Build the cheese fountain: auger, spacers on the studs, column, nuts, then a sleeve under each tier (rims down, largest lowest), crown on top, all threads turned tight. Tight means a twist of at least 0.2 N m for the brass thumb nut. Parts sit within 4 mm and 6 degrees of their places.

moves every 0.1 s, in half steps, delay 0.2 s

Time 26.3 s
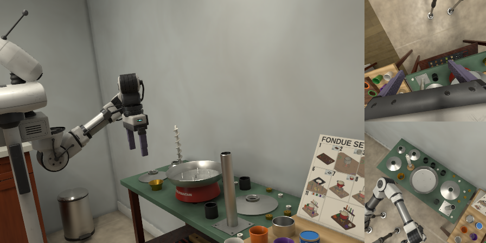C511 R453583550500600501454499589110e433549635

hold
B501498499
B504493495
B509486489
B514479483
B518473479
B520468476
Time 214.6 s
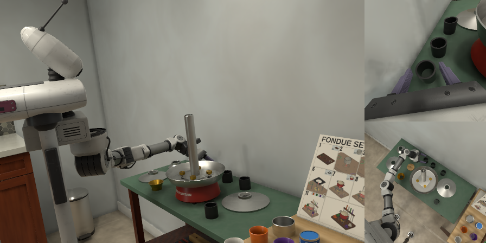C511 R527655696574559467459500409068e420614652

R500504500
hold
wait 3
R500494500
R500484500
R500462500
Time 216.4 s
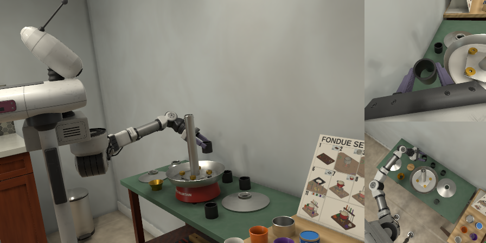C511 R520618686573559465457500410051e403597655

R470390460
R471392458500504500500
R468392455499504498500e470442490
R470394449499506498500e474442489
R468398444e476446488
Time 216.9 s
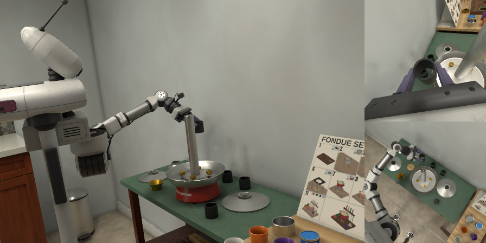C511 R511589675572559463454500411051e394583654

R470410434498504501500e476456488
R469424426498506501500
R474448420500506500500
R479470422500506500500
R486490437
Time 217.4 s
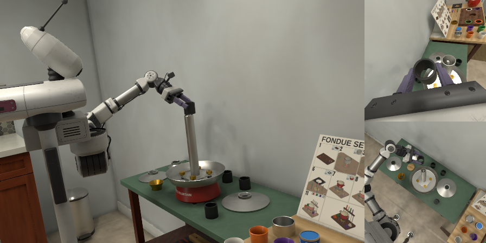C511 R503564659570559460451500413051e387570651

R491502454
R494504472500502500500
R496502484
R499502492
hold
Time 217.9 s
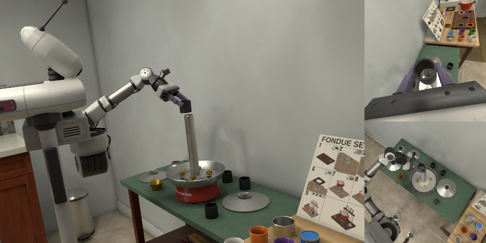C511 R499561644569559458448500414051e381569649

hold
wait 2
R507502497
R513506495
R515512494
R511516496
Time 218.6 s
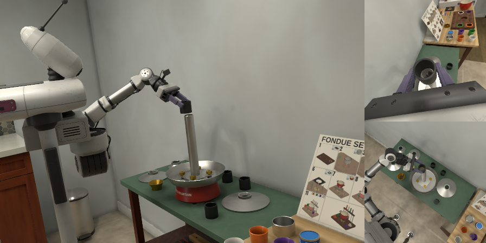C511 R500562643569559458448500415051e381569649

R507516497
R502518499
R500528500
R501542502
R501564502e485534501
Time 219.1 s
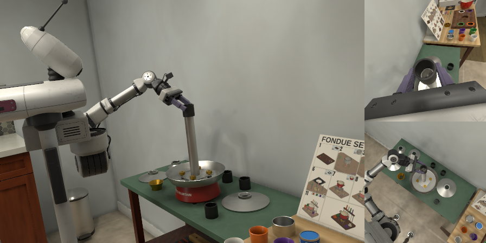C511 R502566642569559458448500415051e382571649

R500582500e483538500
R500594500e483548500
R501598502e480552499
R501600502
R501600502
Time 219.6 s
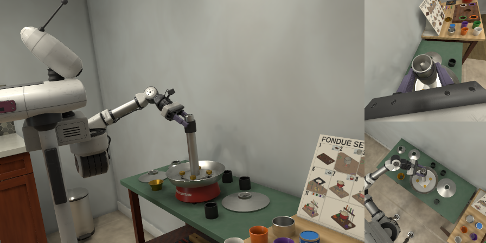C511 R502586642569559458448500415051e378580650

R501600502
R503600501
R503598501
R503598501
R503592501
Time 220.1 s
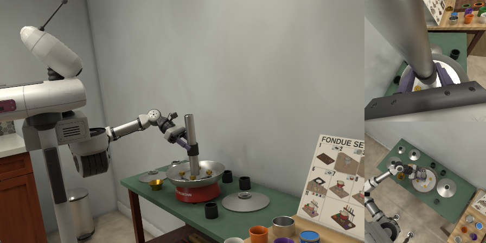C511 R502612642569559457447500415051e375595649

R503582501
R503558503e499522496
R503536503
R503516503
hold
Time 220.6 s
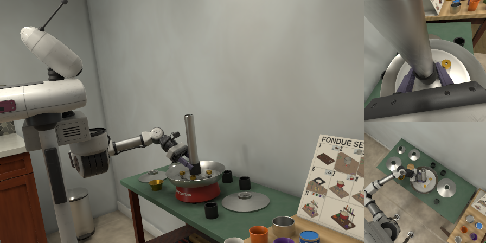C511 R502632642569559457447500415051e373606647

hold
R503504501500498500513
hold
hold
hold
hold
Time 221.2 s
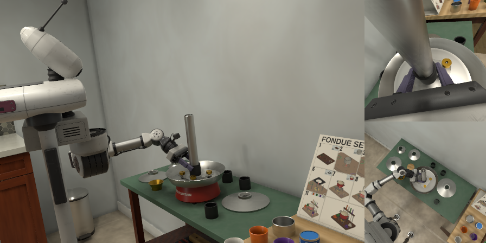C511 R502633642569559457448500415051e373607646

R501498502
hold
hold
hold
R495494504
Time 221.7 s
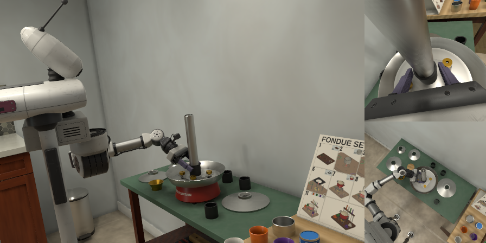C511 R502634642569559458448500415064e373607646

R488488507
R475478514
R466466517
R458452514501498502500
R452446503503494503506
R449452479505484509500
